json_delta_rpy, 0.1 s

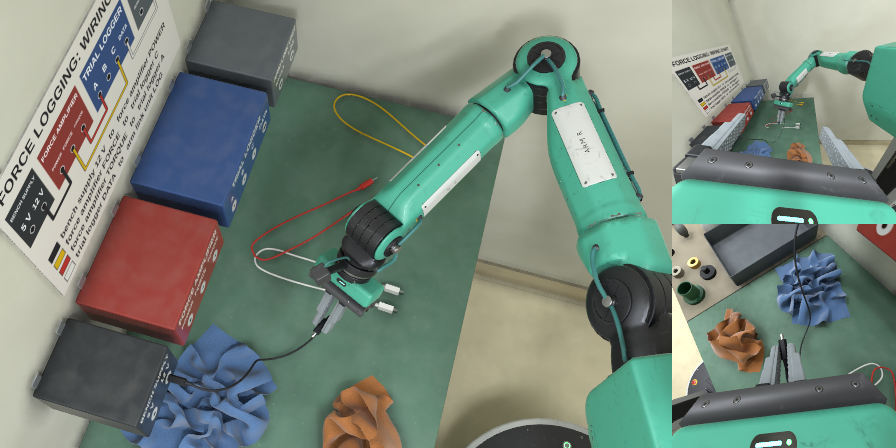R 496 -365 1008, 44 40 -81, 67 -74 0, 11. L 526 72 1347, -21 -95 -24, -90 28 -33, 110. Camera 523 45 2266, -5 -42 -90, -99 12 0

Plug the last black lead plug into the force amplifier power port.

{"right": {"position": {"x": 12.4, "y": 1.0, "z": 3.5}, "rotation": {"roll": 0.2, "pitch": 0.2, "yaw": -6.9}, "grip": 0.00}}
